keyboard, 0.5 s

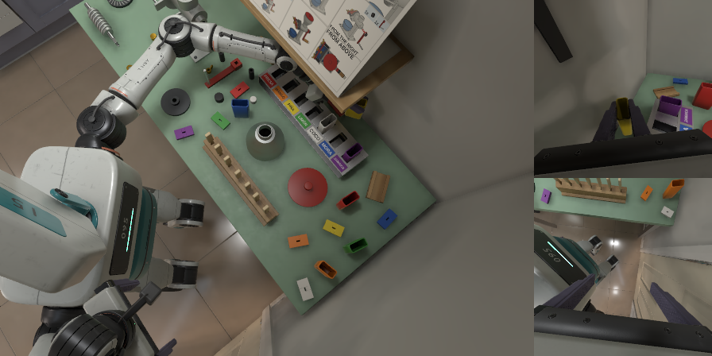R -231 736 -105, 0 100 0, 59 0 -80, 128. L 271 929 439, 82 49 -30, -35 1 -94, 26. Camera 1063, 0 97 23, 100 0 0

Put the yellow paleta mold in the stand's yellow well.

L> a59 r15 w38 k1 q23 l3 x5
